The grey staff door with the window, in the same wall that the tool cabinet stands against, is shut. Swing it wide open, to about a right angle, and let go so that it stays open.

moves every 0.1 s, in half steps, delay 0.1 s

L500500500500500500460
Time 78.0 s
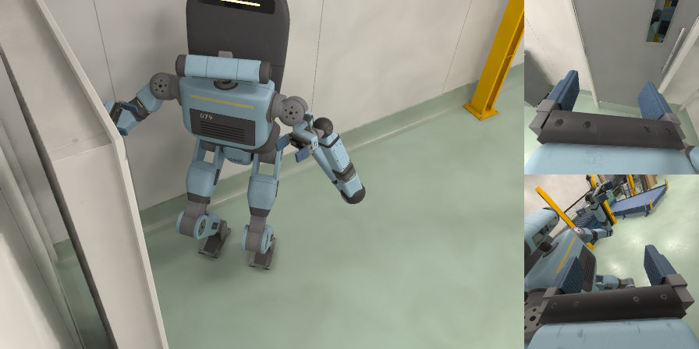C546 R385841649596507475474532409094e321926704 L529839608426507433435521573094e604927642

L485502496500502500460
R500498503 L462506493501506498460
R499498504 L435510489503508500461
R499498504497500500500 L413514490503510500500
R499498504 L401520493502512497500e454490449
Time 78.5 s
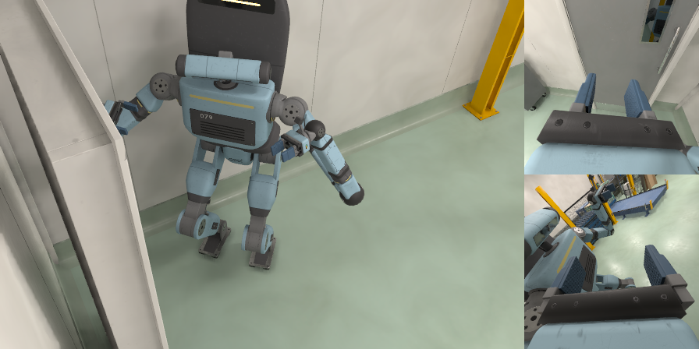C546 R385840650596507475474531409094e321926704 L516841606423508437440520577047e601924636

R499498507499500502500 L398520494504512498500e439496445
R499498507499500502500 L397518492504514498500e431500448
R499496507497500500500 L398518491504514498500
R501496508497500500500 L399518492504514498500
R499498507 L399518492504514498500
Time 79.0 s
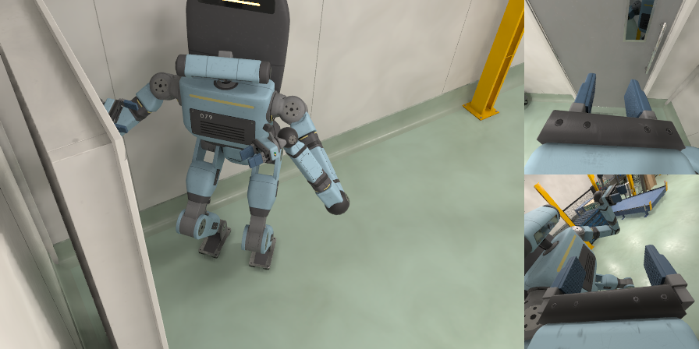C546 R385840652596507474473529408094e321925704 L487846603416512448450518585047e581924622

R501498506499500502500 L398518491503514500500
R501498506 L398518491503514500500
R501498506497502500500 L399518492504516498500
R499498504 L399518492504516498500
L399518492504516498500
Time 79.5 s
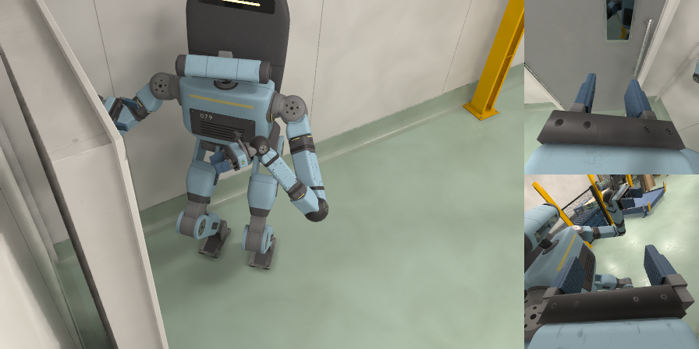C546 R385839653596508473472527408094e320925705 L458851601409515461463516592047e559925615

L399518492504516498500
L398518491504516498500
L398518491504516498500
L399518492505516497500
L401516493505518497500
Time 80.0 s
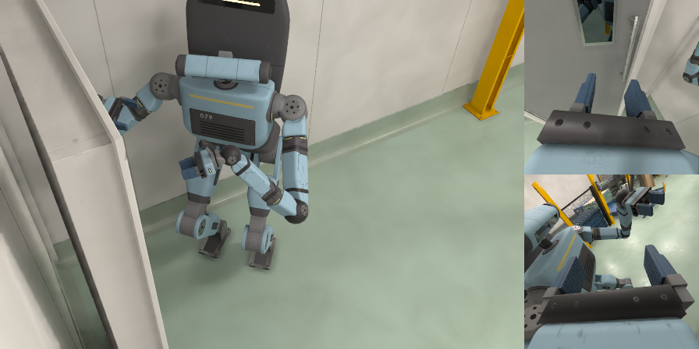C546 R385839653596508473472527408094e320925705 L430856599405519476478513597047e539923611

L401516493504520498500
L399516492506518499500e426490500
L398518494507518498500e425488502
L400518495505520497500e428480502
L401516493505522497500
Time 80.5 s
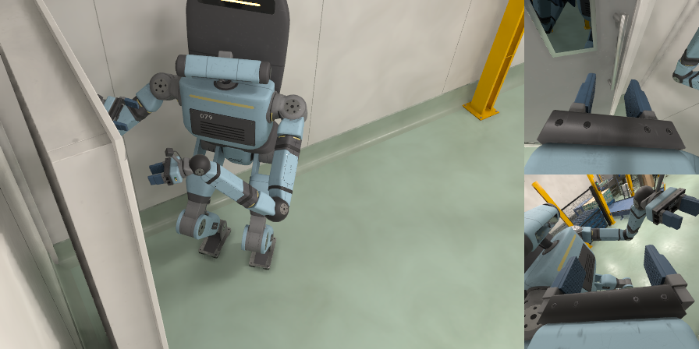C546 R385839653596508473472527408094e320925705 L402861597403523495497508600047e519919611

L400516495507522498500
L400516495507524498500
L401516496507526498500
L411514496507524498500
L428510497505520497500e431470520
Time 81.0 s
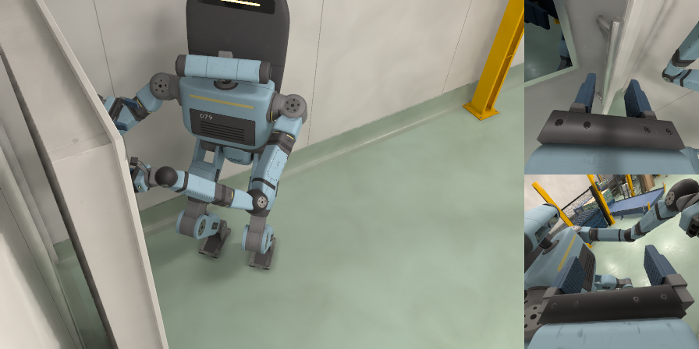C546 R385839653596508473472527408094e320925705 L375866596405525519520502598047e498909613

L454506500504512498500
hold
hold
hold
R500500500 L496500499
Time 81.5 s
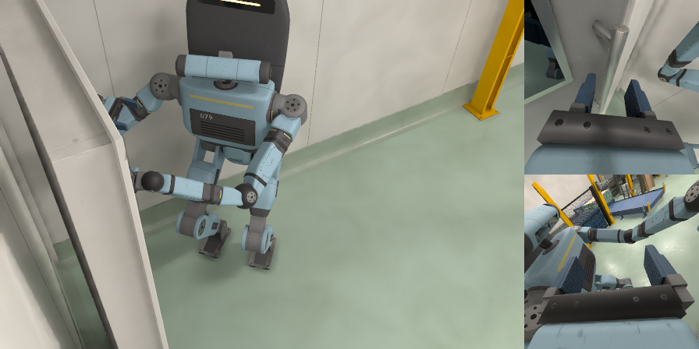C546 R385839653596508473472527408094e320925705 L369867596407526525525500597047e492907615

L479506504
L461510510
L442516515e469474507
L432518518e472460501
L448514515e478462498
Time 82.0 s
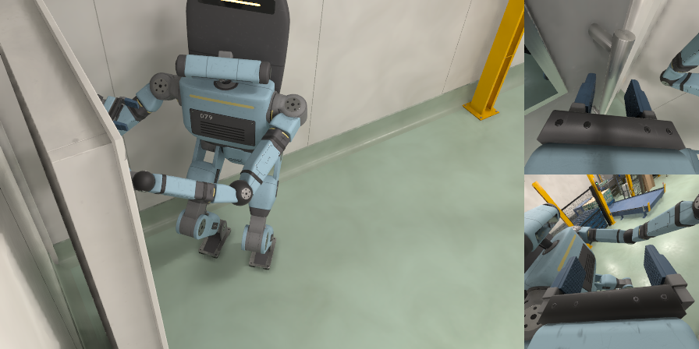C546 R385839653596508473472527408094e320925705 L357870599407526525525500597047e485901617

L468510508e486478502
L488504503e492492501
hold
L500500500
L500500500500500500460
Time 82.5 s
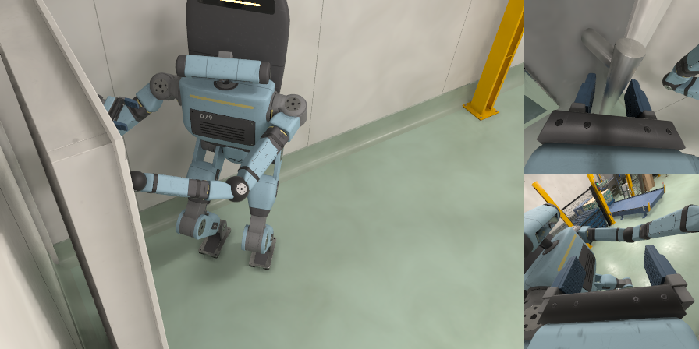C546 R385839653596508473472527408094e320925705 L353871600407526524525500597047e483898617

L499500502500500500460
L499500502500500500460
L500500500500500500478
L502500501
L514500508
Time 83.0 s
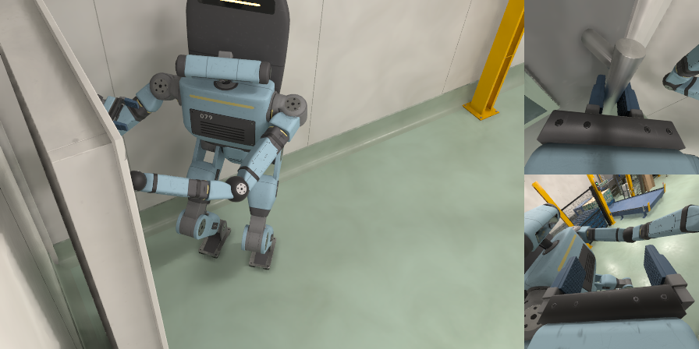C546 R385839653596508473472527408094e320925705 L353871600407526524525500597022e484898617

L530500516
L550500524500496500500
L566500529500494500500
L584500533500492500500
L595500534500492500500
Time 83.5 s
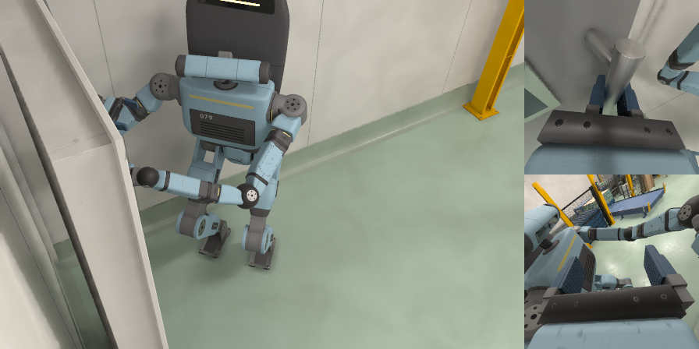C546 R385839653596507473472527408094e320925705 L368871607406526522523500597022e499906611

L601500534500492500500
L602500532500494500500e587538490
L603500528500494500500
L603500525500494500500
L602500519500492500500
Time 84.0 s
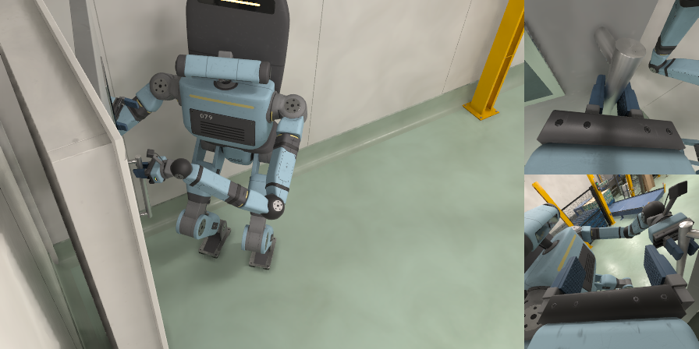C546 R385839653596508473472527408094e320925705 L397871615405526517517500598022e524915608

L602500516500492500500
L604500513500492500500
L604500510500492500500
L603500508500492500500
L604500503500494500500
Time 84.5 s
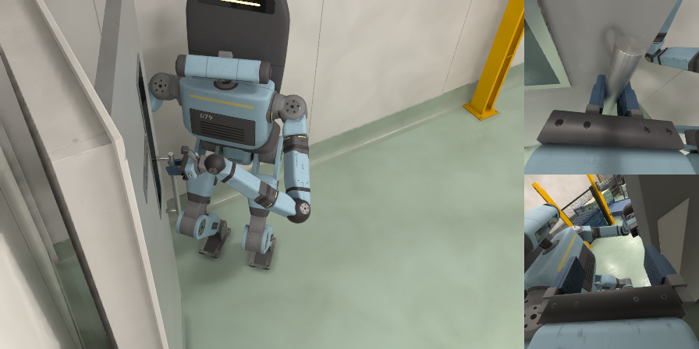C546 R385839653596508473472527408094e320925705 L426871618404526511511500599021e550920610

L607500500500494500500
L605500496500492500500
L606500492500492500500
L605500489500492500500
L604500485501492498500
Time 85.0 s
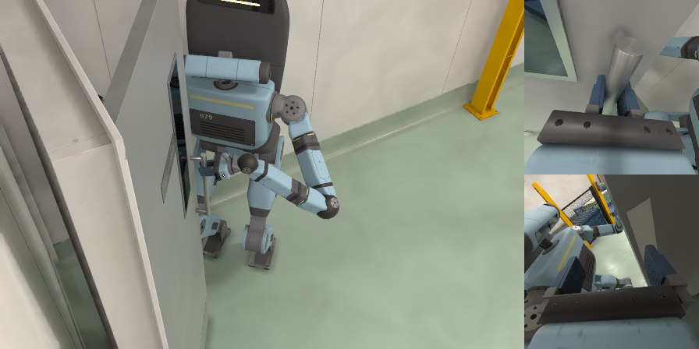C546 R385839653596507473472527408094e320925705 L456871616403525505506500600022e580920619

L603500482500492497500
L603500479501492498500
L603500476500492500500
L602500474500494500500
L602500468501494498500
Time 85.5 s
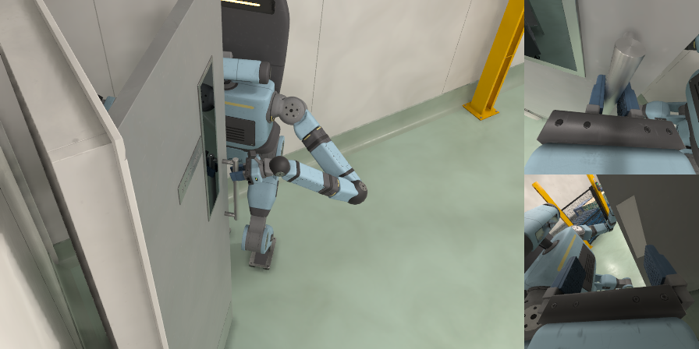C546 R385839653596507473472528408094e320925705 L485871610403525500500500600022e609915637

L601500465501492498500
L598500463500490497500e561478568
L596500459500492497500
L596500456501492498500
L594500452500490500500
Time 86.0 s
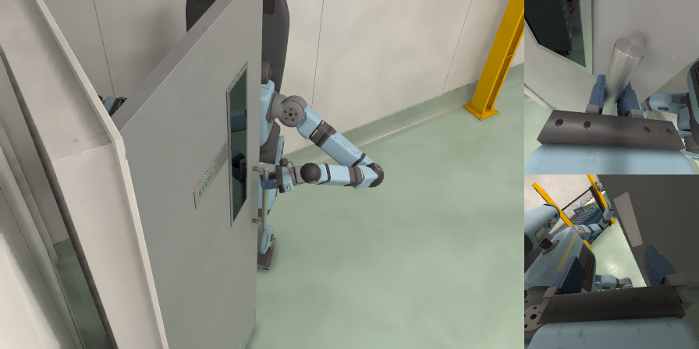C546 R385839653596507473472528408094e320925705 L513871599403526495494500600022e624911655

L594500449500490500500
L592500445501490498500
L590500441501492498500
L591500436500492500500
L589500432500492500500
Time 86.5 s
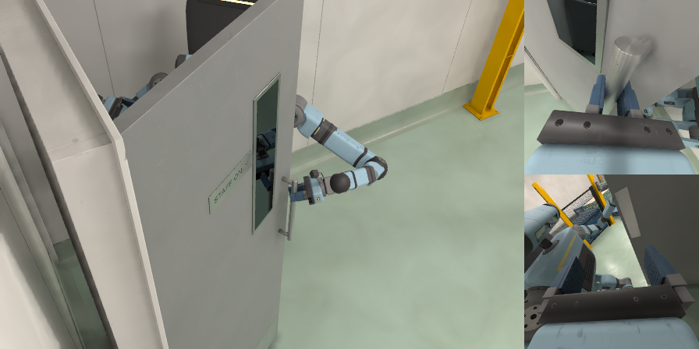C546 R385839653596507473472527408094e320925705 L538871583404525489489500599022e628911662

L587500428500490500500
L584500426500490500500
L581500423501490498500
L577500421501490498500
L573500417500490500500
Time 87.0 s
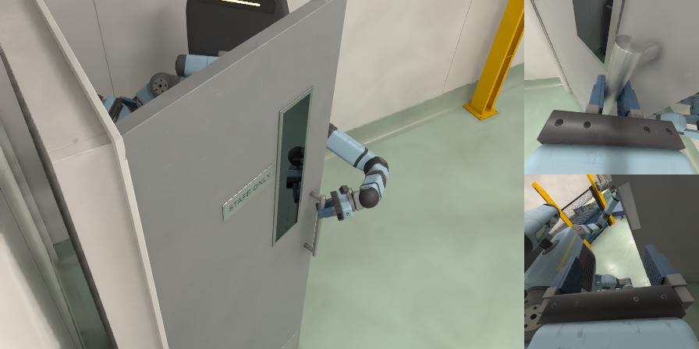C546 R385839653596508473472527408094e320925705 L562871564405526484483500599022e627907657

L571500413500490500500
L568500411500490500500
L565500411500490500500
L562500409500490500500
L559500409500492500500
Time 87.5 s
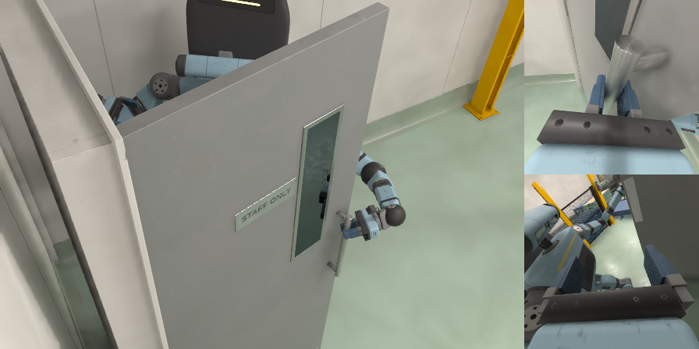C546 R385839653596508473472527408094e320925705 L581871540406526478477500597022e620902641

L551500413500492500500
L545500421500492500500
L535500433
L529500444499494502500
L521500458499494502500
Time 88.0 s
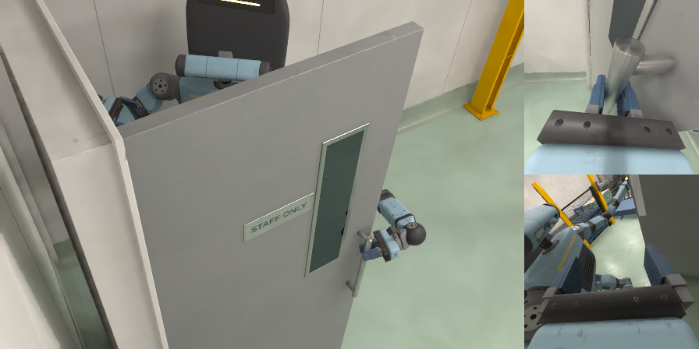C546 R385839653596508473472527408094e320925705 L593871520407526474473500596022e608891624

L513500470
L507500485
hold
L498500499500498500500
hold
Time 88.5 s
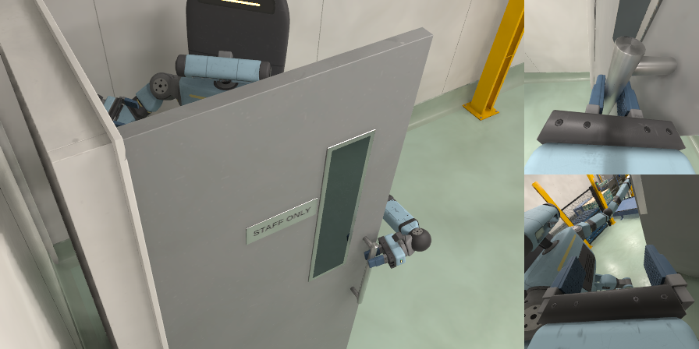C546 R385839653596508473472527408094e320925705 L595871517408526472471500596022e605887620

hold
L498500499500500500525
hold
hold
hold
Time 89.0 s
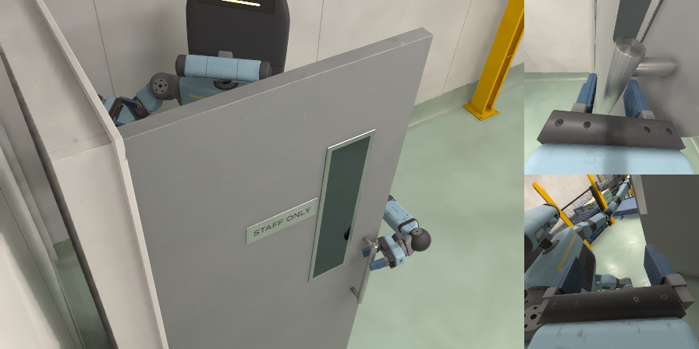C546 R385839653596508473472527408094e320925705 L594871516408526472471500596047e605887620

L504500501
L527498508500496500500
L550498517500490500500
L571496530500482500500
L582496539500474500500
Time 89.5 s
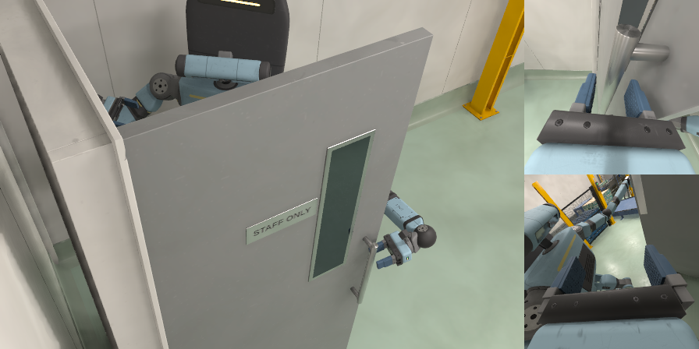C546 R385839653596508473472527408094e320925705 L604871520410526465463500593047e611888626

L579494542500470500500
L569492542499468502500e561522581
L559490541500466500500e560514588
L552490541500466500500e558506591
L543488539500468500500e544508580
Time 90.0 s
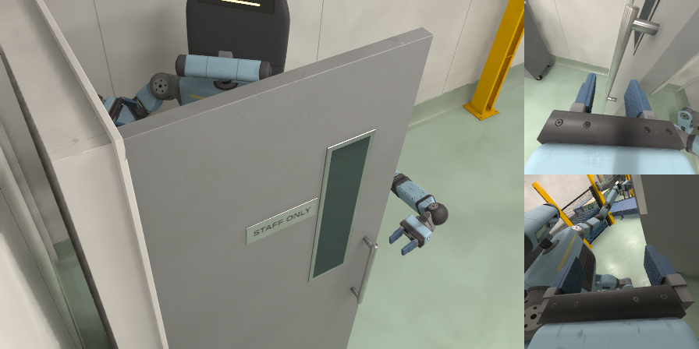C546 R385839653596508474472527408094e320925705 L623868532426526438436500577047e628893649

L537488537500470500540e526522567
L531492532500472500540e519522553
L525496527500478500540
L515496517500488500537
L505500507
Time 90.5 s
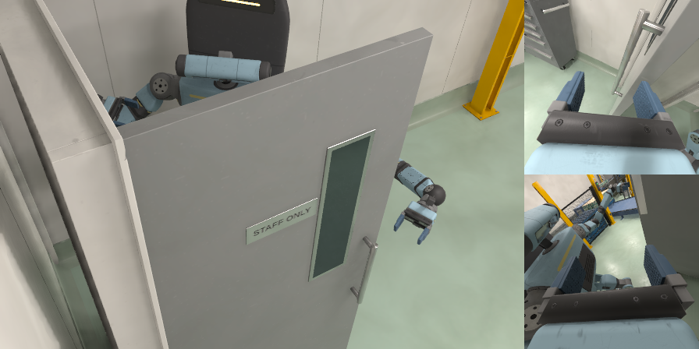C546 R385839653596508474472527408094e320925705 L631866540442526423420500560087e634897663

hold
hold
hold
hold
hold
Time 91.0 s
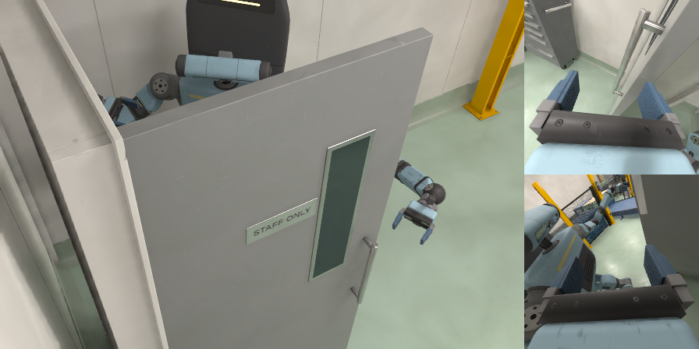C546 R385839653596508474472527408094e320925705 L631866540442526423420500560093e634897663

hold
hold
hold
hold
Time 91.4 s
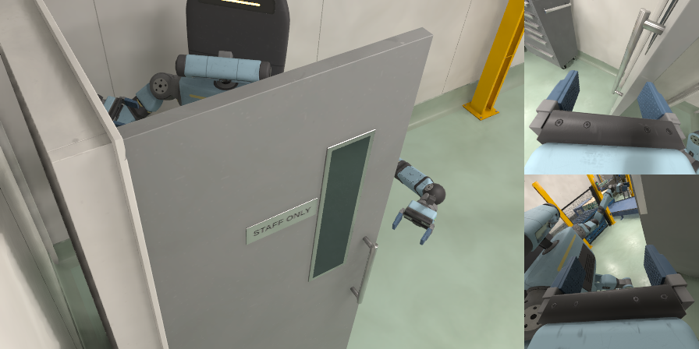C546 R385839653596508473472527408094e320925705 L631866540442526423420500560093e634897663

hold
hold
hold
hold
hold
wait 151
done
